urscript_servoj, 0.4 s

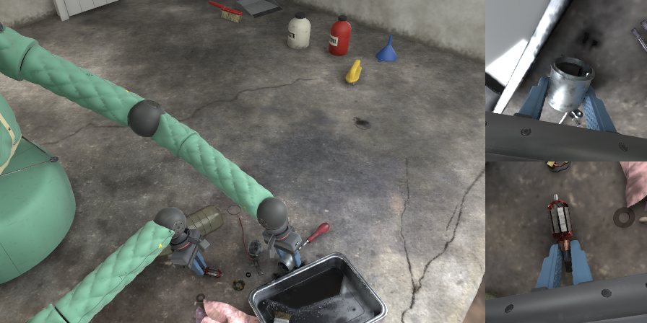R joints 26 34 -45 107 25 -89 62, 719 -196 22, 33 -9 -94, -28 -96 -1, 14. L joints 63 -6 -74 37 -131 65 -84, 992 -173 27, 28 -6 -96, -74 62 -26, 45. Torso joints 27. Camera 865 -909 1093, -1 75 -67, 100 -1 -2
servoj([0.4470, 0.5998, -0.7905, 1.8657, 0.4279, -1.5612, 1.0867]) # right
rq_move(222) # right
servoj([1.1011, -0.1095, -1.2871, 0.6535, -2.2812, 1.1318, -1.4581]) # left
rq_move(150) # left
set_torso([0.027])

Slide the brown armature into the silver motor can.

servoj([0.4789, 0.6504, -0.7485, 1.9463, 0.6222, -1.5943, 0.9819]) # right
rq_move(255) # right
servoj([1.0731, 0.0432, -1.2364, 0.9803, -2.2975, 1.1448, -1.3720]) # left
rq_move(173) # left
set_torso([0.026])
